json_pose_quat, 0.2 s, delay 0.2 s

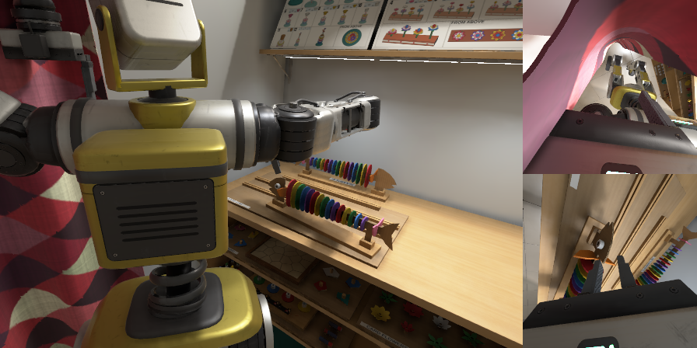R 426 -312 175, 24 -38 -89, 93 -16 32, 27. L 186 212 433, 0 0 -100, 0 -100 0, 110. Base. Camera -441 -54 520, 90 -21 -38, -21 -98 3
{"right": {"position": [0.426, -0.312, 0.175], "rotation": [0.229, 0.762, 0.606, -0.022], "gripper": 0.027}, "left": {"position": [0.186, 0.212, 0.433], "rotation": [0.000, -1.000, -0.001, -0.001], "gripper": 0.110}, "base": [0.000, 0.000, 0.000]}

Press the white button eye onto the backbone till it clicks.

{"right": {"position": [0.431, -0.321, 0.168], "rotation": [0.050, 0.930, 0.364, 0.007]}}
